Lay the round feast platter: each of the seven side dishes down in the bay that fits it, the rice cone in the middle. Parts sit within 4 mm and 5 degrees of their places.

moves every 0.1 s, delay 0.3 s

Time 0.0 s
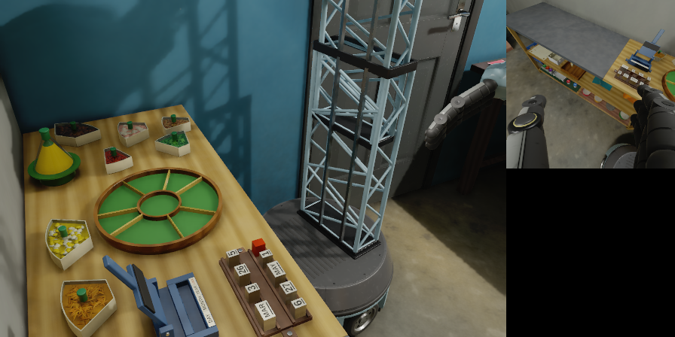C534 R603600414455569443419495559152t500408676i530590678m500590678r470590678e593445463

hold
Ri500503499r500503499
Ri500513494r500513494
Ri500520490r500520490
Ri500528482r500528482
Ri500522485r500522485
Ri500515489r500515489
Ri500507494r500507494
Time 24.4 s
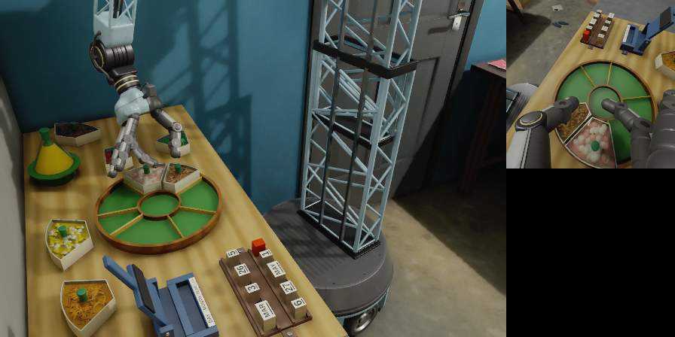C534 R444644476539574446420499440040t500467675i530623659m500530678r470624658e452483505

R482509483498529500500i500503497
R482509482498528500500
R482509483498528500500
R482508482499529501500
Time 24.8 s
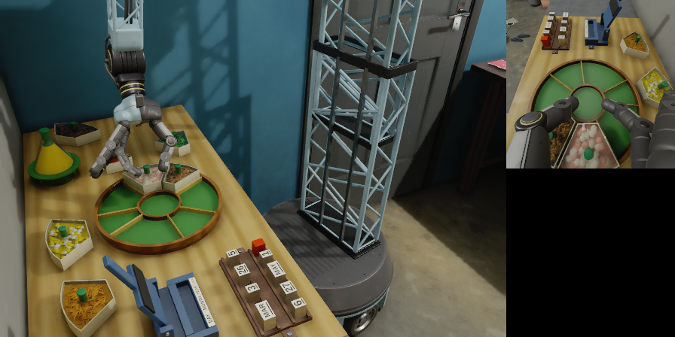C534 R436647469516572433403499476040t500467675i530622659m500530678r470625657e449484511

R482507482499529501500
R482506481499529501500
R481506481498529501500e512508478
R481504480498529501500e517507471
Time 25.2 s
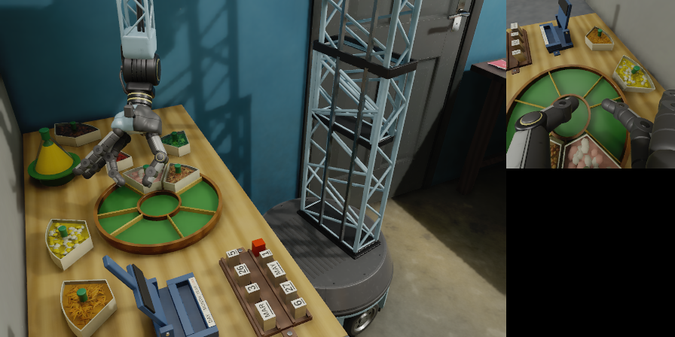C534 R428650462489571430401500515040t500467675i530622659m500530678r470625657e448486511

R481503480499528502500
R482502479499528502500
R482503479499529502500
R482502480499528502500
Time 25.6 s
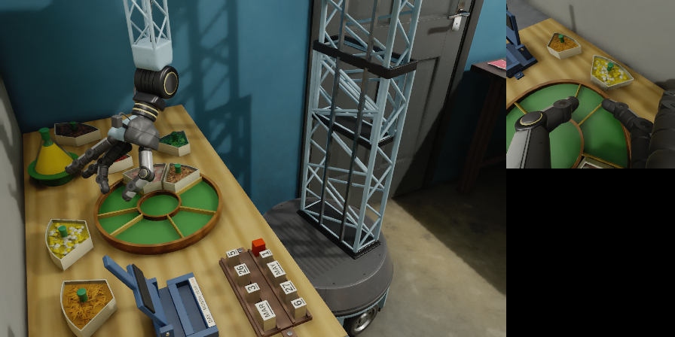C534 R420652455463569438414501551040t500467675i530622659m500530678r470625657e453489502

R482501480500527502500e532507461
R483500480500526502500
R484500480500525502500
R482500480500523502500
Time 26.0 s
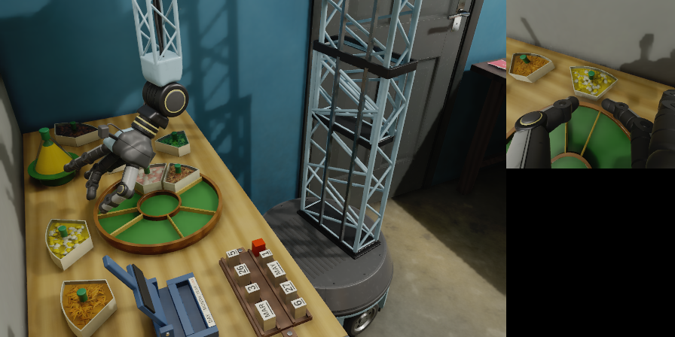C534 R412653447442568455440501580040t500467675i530622659m500530678r470625657e463491490

R480500479500521502500
R481501479500516502500
R483501479501511501500
R487501485501506501500
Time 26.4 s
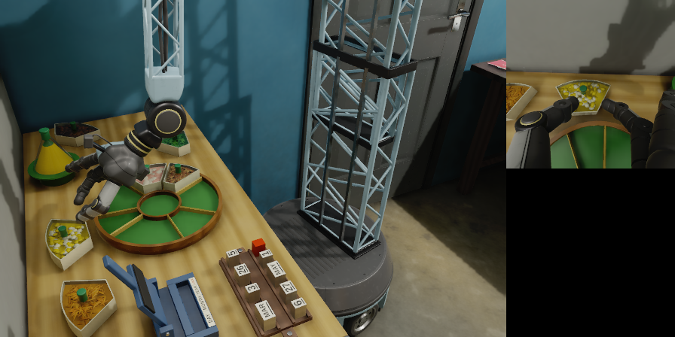C534 R404653440429567476469501595040t500467675i530622659m500530678r470625657e473496478

R491500491
hold
hold
R500500500
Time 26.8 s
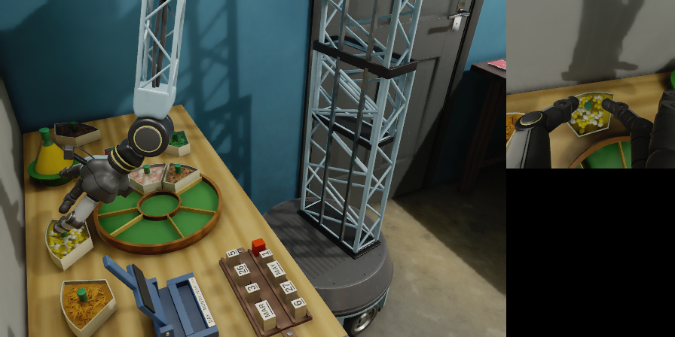C534 R398654433426566487482500598040t500467675i530622659m500530678r470625657e478500474

hold
hold
R500504500t500501500i500503497m500499500
R501508500t500504500m500496500
R501512500
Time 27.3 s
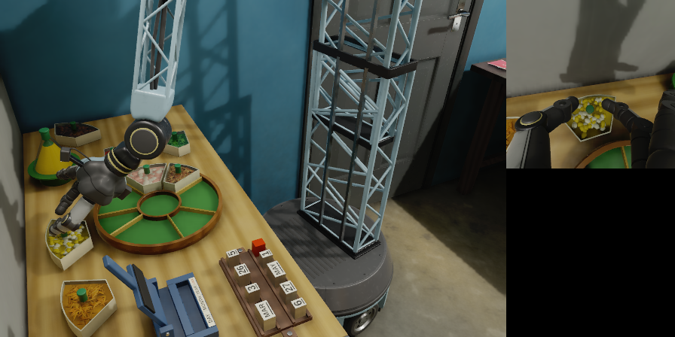C534 R397654433426566487482500598040t500467675i530622659m500530678r470625657e478501474

R500512500t500504500i500503497m500496500e503513498
R500512500t500504500m500496500
R501511500t500504500m500496500
R501508500t500504500m500496500
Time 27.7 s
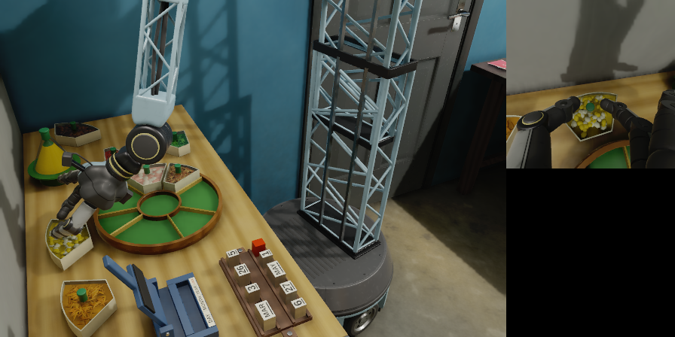C534 R397658433426566487482500598033t500470675i530621660m500526678r470625657e478505474

R500505500t500504500m500496500
Rt500504500m500496500
R500501500t500504500m500496500
Rt500504500m500496500
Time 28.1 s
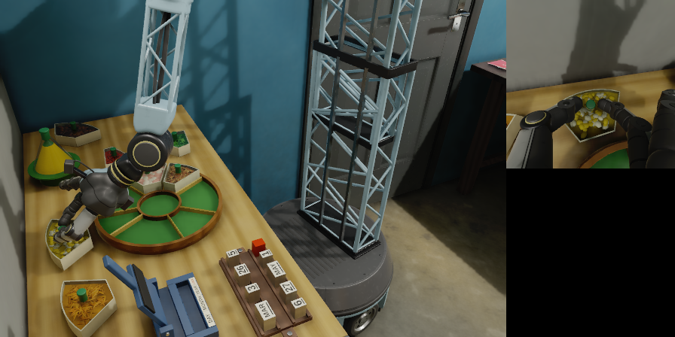C534 R397661433426566487482500598024t500475675i530621660m500522678r470625657e479508474

Rt500504500m500496500
Rt500504500m500496500
Rt500504500m500501500
Rt500506498i500502498m500489496r500499501
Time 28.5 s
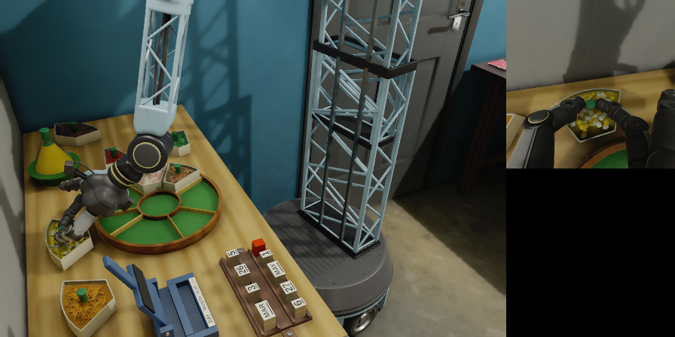C534 R397662433426566487482500598016t500479675i530621660m500518678r470625657e479509474

Rt500513494i500499501m500477489r500495504
Rt500519491i500495504m500467483r500491507
R500495501i500493505m500469484r500492507
R501488501t500519491i500492506r500492506
R503478502500496500500i500492506m500469485r500492506
R508472505500491500500i500492505r500492505
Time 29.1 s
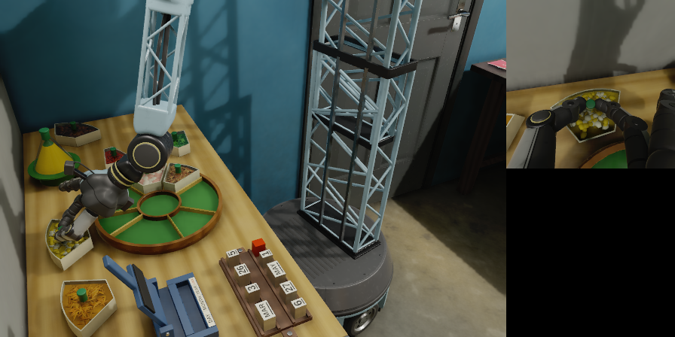C534 R397662433426566487482500598011t500482675i530617663m500516677r470618662e478508474

R512471508500485500500i500495504r500492505
R515479510500482500500i500498501r500492505
R516486511500479499500i500497502m500469484r500492505e473477526
R516490511500477500500e468482533
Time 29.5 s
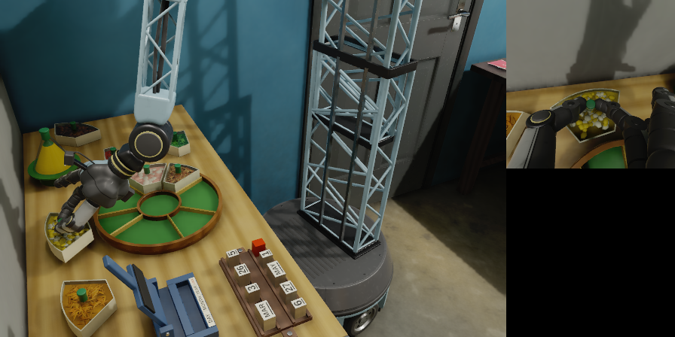C534 R400653434427566481474500597011t500482675i530607671m500516677r470609669e476497476

R516490511499476500500e468485535
R518492511499475499500
R519493511500473499500
R519494513500472500500
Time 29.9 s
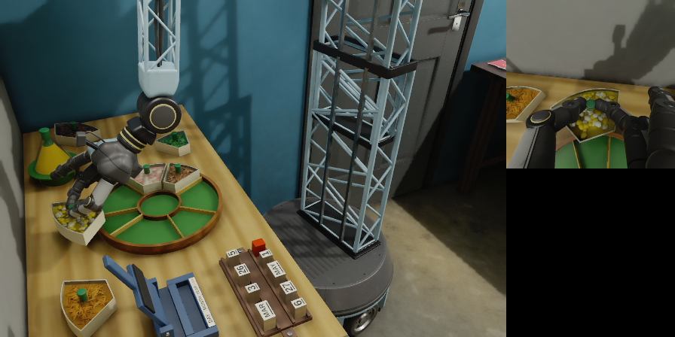C534 R406648438436566461447499585011t500482675i530604672m500516677r470601674e465489487

R518494513499472500500
R519495513499472499500e476496536
R519496512500472499500
R519497512500472499500
